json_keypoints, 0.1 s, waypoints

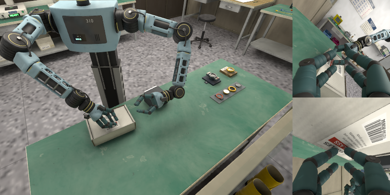R 447 139 92, 7 67 -74, -100 10 -1, 11, tips 18 -14 131, 19 13 131, -19 14 131, -19 -14 131. L 419 277 179, 43 -90 -7, -60 -34 73, 19, tips 19 17 131, 19 -17 131, -19 -17 131, -19 17 131. Base. Camera 931 320 752, -71 -1 -70, 0 100 -1
{"right": {"points": [439.2, 58.7, 180.9, 462.9, 137.3, 92.1, 432.0, 140.3, 91.9], "thumb": [18.5, -13.7, 131.0], "index": [18.6, 13.4, 131.4], "middle": [-18.6, 13.9, 131.1], "ring": [-18.6, -14.1, 131.0]}, "left": {"points": [368.2, 385.1, 186.9, 407.8, 270.3, 192.9, 430.8, 283.3, 164.8], "thumb": [18.9, 17.4, 130.8], "index": [18.6, -17.3, 130.9], "middle": [-18.6, -17.2, 131.3], "ring": [-18.6, 16.9, 131.2]}, "base": [0.0, 0.0, 0.000]}

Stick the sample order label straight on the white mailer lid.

{"right": {"points": [440.9, 56.0, 193.5, 463.8, 134.7, 104.4, 431.4, 137.6, 104.5], "thumb": [21.1, -17.6, 132.7], "index": [18.6, 13.6, 131.2], "middle": [-18.6, 14.5, 131.1], "ring": [-18.6, -13.5, 131.3]}, "left": {"points": [369.4, 385.2, 186.4, 408.7, 270.4, 192.5, 431.7, 283.2, 164.3], "thumb": [18.9, 18.2, 130.9], "index": [18.6, -19.0, 131.0], "middle": [-18.6, -17.1, 131.6], "ring": [-18.6, 16.9, 131.3]}, "base": [0.0, -0.7, 0.001]}
